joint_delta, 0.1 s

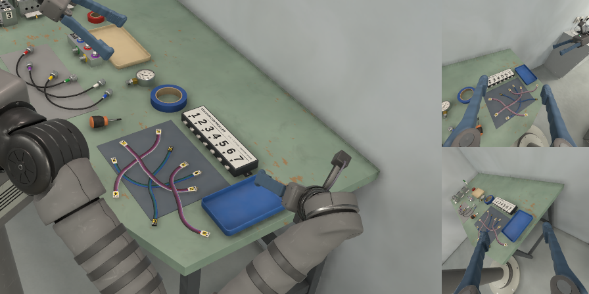R joints -19 49 66 105 -121 122 -67, 355 -571 262, 65 48 -59, 40 -87 -28, 124. L joints 96 38 -73 132 -124 65 22, 431 -67 394, 37 -74 -56, -90 -44 -1, 124. Camera -421 -789 1064, 67 33 -67, 51 -86 8

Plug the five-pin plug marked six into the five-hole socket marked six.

L552515433495531426528460
